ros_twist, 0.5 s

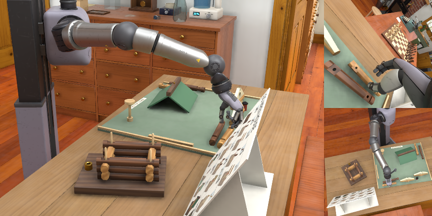R 619 -411 73, -19 10 -98, 88 -43 -21, 27, tips 13 20 105, 20 59 105, 5 59 106, -9 33 55. Base. Camera 325 -1662 643, 5 92 -38, 100 -5 2

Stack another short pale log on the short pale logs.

twist: {linear: {x: -0.002, y: 0.000, z: 0.000}, angular: {x: 0.00, y: 0.00, z: 0.00}}
gripper: {position: 0.027}
thumb: {thumb_x: 0.000, thumb_y: 0.000, thumb_z: 0.000}
index: {index_x: 0.000, index_y: 0.000, index_z: 0.000}
middle: {middle_x: 0.000, middle_y: 0.000, middle_z: 0.000}
ring: {ring_x: 0.000, ring_y: 0.000, ring_z: 0.000}
cmd_vel: {linear: {x: 0.000, y: 0.000}, angular: {z: 0.000}}
